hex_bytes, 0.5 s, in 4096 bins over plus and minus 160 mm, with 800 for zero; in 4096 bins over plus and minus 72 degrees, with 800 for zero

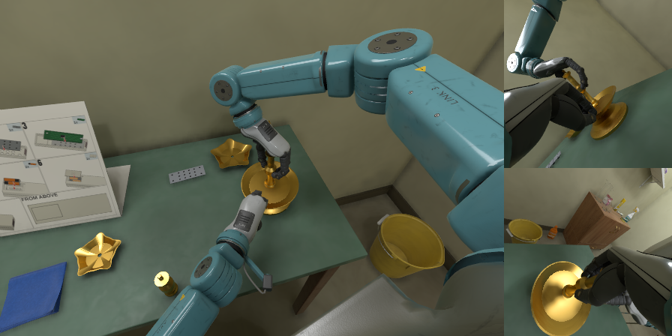R 50 449 394, 1 100 1, 78 0 -62, 22, tips 16 25 124, 22 62 125, 4 62 125. L 23 511 319, 22 74 63, -25 67 -70, 0, tips 14 -42 123, 21 -51 125, 4 -50 125. Base. Head -28 49. Camera 573, 0 75 66, 100 0 0

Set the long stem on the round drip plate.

80B7F984A800800800ECB800800800800800800800800800800800800800800800FFF800800800800800800800800800800800800800800
